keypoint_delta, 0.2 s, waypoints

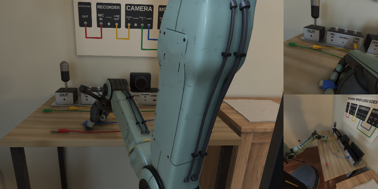R -203 365 738, -47 88 2, -2 -3 100, 11, tips 23 35 128, 24 76 131, 8 53 90, -13 48 79. Base. Camera 1163, 1 30 95, 100 -3 0

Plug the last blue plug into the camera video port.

R502500500499500506499500497t499501500i500495500m500500500r500500500
